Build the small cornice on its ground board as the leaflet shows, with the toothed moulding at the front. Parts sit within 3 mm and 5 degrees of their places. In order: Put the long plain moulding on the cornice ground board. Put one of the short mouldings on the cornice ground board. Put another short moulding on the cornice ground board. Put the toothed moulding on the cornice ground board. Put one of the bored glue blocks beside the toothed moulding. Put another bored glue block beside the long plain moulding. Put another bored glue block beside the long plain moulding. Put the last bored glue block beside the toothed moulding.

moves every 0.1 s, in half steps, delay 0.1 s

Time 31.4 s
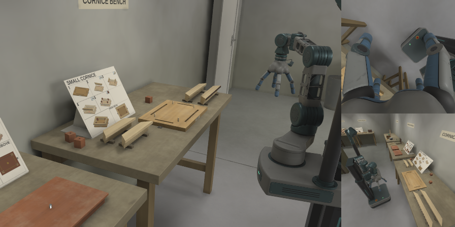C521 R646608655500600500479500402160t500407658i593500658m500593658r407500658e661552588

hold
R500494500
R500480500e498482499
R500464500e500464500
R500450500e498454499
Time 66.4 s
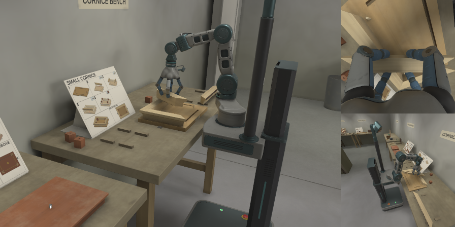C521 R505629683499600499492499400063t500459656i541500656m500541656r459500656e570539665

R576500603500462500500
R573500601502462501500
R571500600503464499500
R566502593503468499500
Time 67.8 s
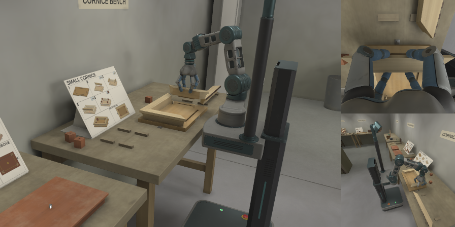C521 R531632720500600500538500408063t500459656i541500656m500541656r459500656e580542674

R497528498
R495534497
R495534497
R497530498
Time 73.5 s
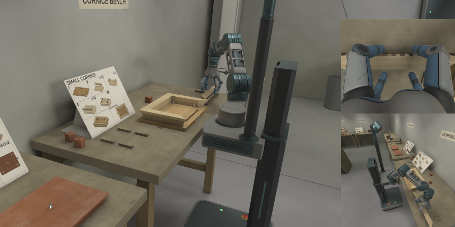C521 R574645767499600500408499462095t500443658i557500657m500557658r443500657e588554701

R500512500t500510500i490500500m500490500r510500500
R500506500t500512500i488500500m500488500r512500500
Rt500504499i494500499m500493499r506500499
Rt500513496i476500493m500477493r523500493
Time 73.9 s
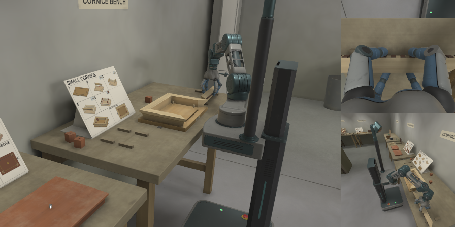C521 R574648767499600500408499462074t500453658i547500657m500546658r454500657e588555702

Rt500524491i461500484m500462484r538500484
Rt500526491i458500482m500459482r541500482
hold
hold
R500478500e507498492
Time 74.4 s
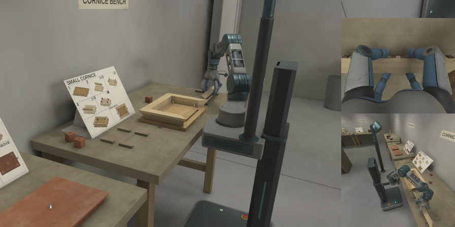C521 R574648767499600500408499462069t500456656i544500656m500544657r457500656e588555702

R498452499
R497418494
R491400481
R471420448
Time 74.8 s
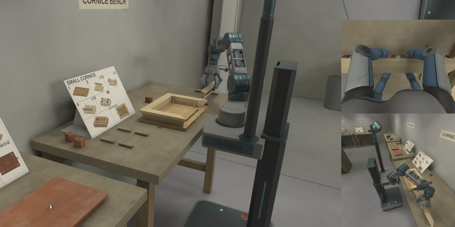C521 R574636766499600500408499462069t500456656i544500656m500544657r457500656e589553699

R451458413
R439484392
R438494389
R438498389
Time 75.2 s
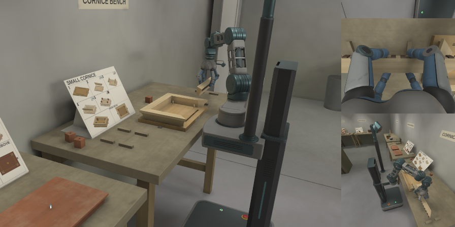C521 R563628748500600501408500462069t500456656i544500656m500544657r457500656e588544685

R438498389e508480435
R438498389
R441498388
R442500386
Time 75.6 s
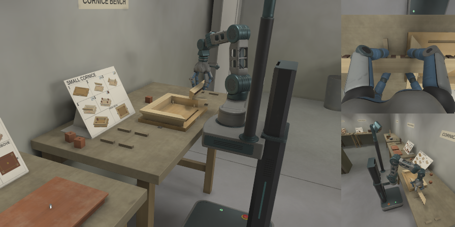C521 R551628725500600501408500462069t500456656i544500656m500544657r457500656e590539670

R446500382
R460498379
R471498376
R484500374
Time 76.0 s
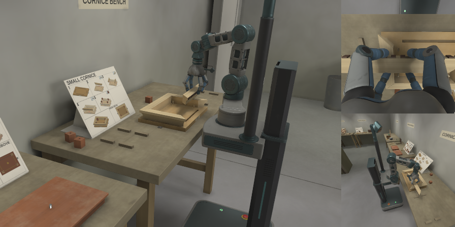C521 R541628700500600501408500462069t500456656i544500656m500544657r457500656e594538659

R494502373
R501502377e557512510
R503504388e544502531
R506510420e518496525
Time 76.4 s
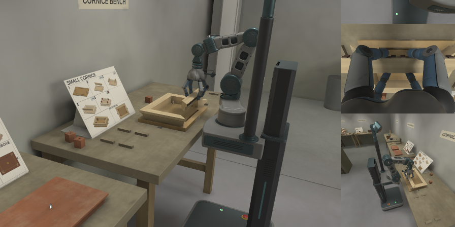C521 R540629674500600501408500462069t500456656i544500656m500544657r457500656e605541656

R502516453e500494512
R499512478
R500504493
R500500500497500501500
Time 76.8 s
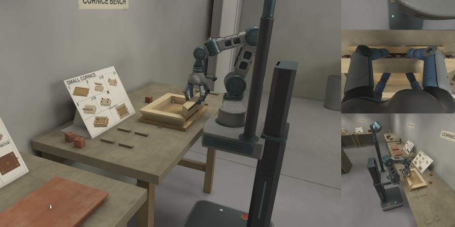C521 R540632665500600501408500462069t500456656i544500656m500544657r457500656e608540660

R500498500
hold
hold
R497514501500498500500
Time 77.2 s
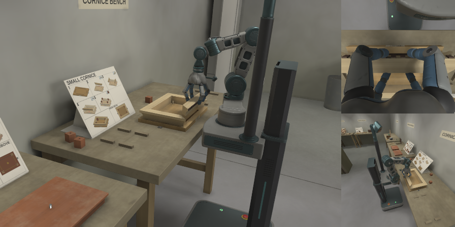C521 R540632665499600499408499462069t500456656i544500656m500544657r457500656e608540660

R495528501
R495536501
R495534501e472490497
R497532501e473490495
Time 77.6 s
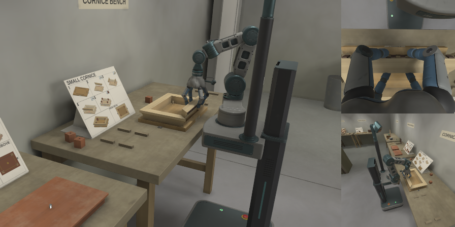C521 R539638665500600499408499461069t500456656i544500656m500544657r457500656e604539660

R498528499t500523493i460501482m500460482r540501482e478496494
R497522501
R499516502i460501482r540501482
R499514502i460501482r540501482
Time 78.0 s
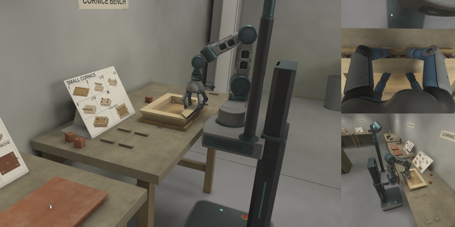C521 R539644666499600499408499461069t500456656i544500656m500544657r457500656e599538659

R500514500i460501482r540501482
R499512497i460501482r540501482
Ri460501482r540501482
R500502500i460501482r540501482
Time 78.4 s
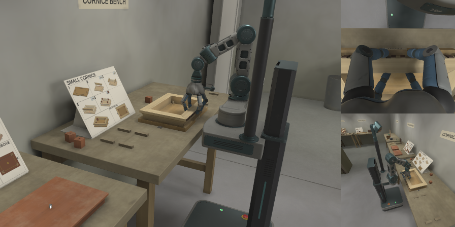C521 R539646666499600500408499461069t500456656i544500656m500544656r457500656e597538659

Ri460501482r540501482
R500504500t500518495i469501488m500469488r531501488
R500502500t500506498i489500497m500489497r511500497
Rt500499500i501500500m500501500r499500500e500502493
Rt500497500i503500500m500503500r497500500
R500502500500500500500t500496500i504500500m500505500r495500500
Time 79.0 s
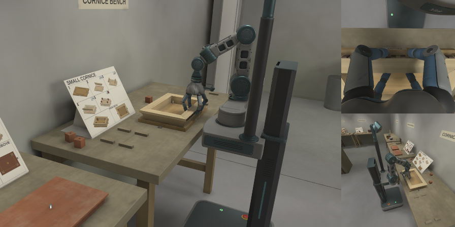C521 R539646666500600500408499461072t500454656i546500656m500545656r456500656e597538659

Rt500484501i516500501m500516501r483500501
Rt500482501i518500501m500519501r481500501
Rt500487501i514500501m500512501r487500501
Rt500497500i505500500m500504500r496500500
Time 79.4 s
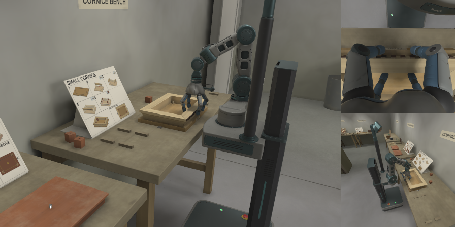C521 R539646666500600500408500461098t500441657i558500657m500558657r442500657e597538659

R500494500t500502500i499500500
R500476500
R496456495t500507500i493500500m500493500r507500500
R474438480499494502500t500513500i488500500m500488500r512500500
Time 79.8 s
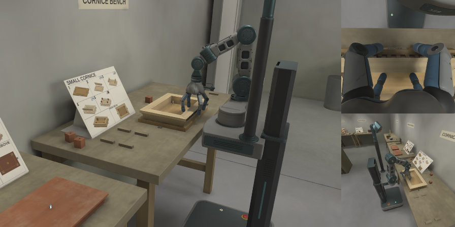C521 R539644666500600500408499461105t500438657i562500658m500562658r438500657e598538658

R449436461498488503500t500512500i488500500m500488500r512500500
R423458441497484505500t500512500i488500500m500488500r512500500
R409486430497482505500t500512500i488500500m500488500r512500500
R400500425496480507500t500511500i488500500m500488500r512500500
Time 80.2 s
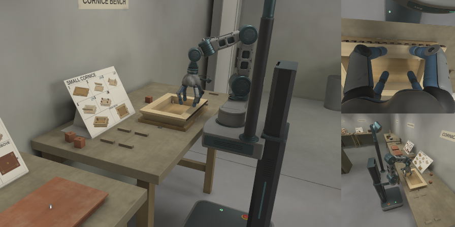C521 R529633658497600499411497455080t500451657i550500658m500550658r450500657e597538660

R401500423498480508500t500504499i492500498m500492498r507500498
R403500424497480510500t500513496i478500493m500478493r522500493
R403500424497480510500t500504499i493500498m500493498r507500498
R403500424497480510500t500511497i484500495m500484495r516500495e415516475
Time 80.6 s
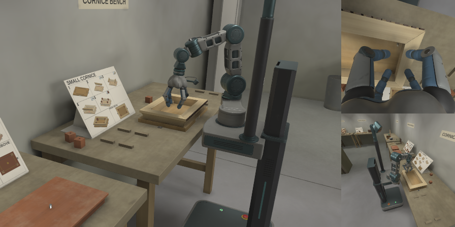C521 R508633642493600496419492442056t500462656i537500656m500536656r463500656e578539659

R403500424498480508500t500495503i509500504m500509504r491500504e415520471
R403500424498480511500r491500504
R400500425498480511500i511500504
R402500426498480511500
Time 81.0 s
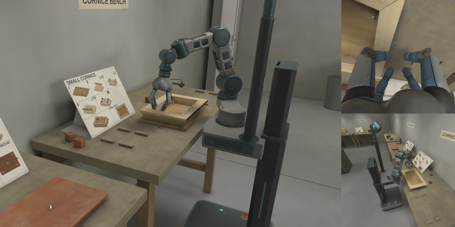C521 R488633626488599493429487431050t500464657i533500656m500533656r467500656e559543654

R402500426498480511500t500499500m500502500
R402500426498480511500
R402500426498480511500
R402498426500480512500
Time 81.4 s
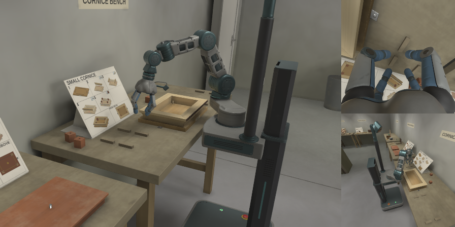C521 R467633610483598490441482422057t500462658i538500658m500538658r462500658e540548646

R402500426500482512500e421540453
R402500426500482512500e421544449
R402500426500480512500e422542447
R402498426500480512500e421542444
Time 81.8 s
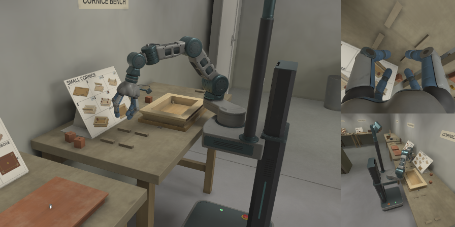C521 R446633594478597487454479414058t500462658i538500658m500538657r462500658e523556635

R402500426500482512500e421550441
R401500428502482513500e422548435
R405506430502482513500e425550435
R410528435501484510500
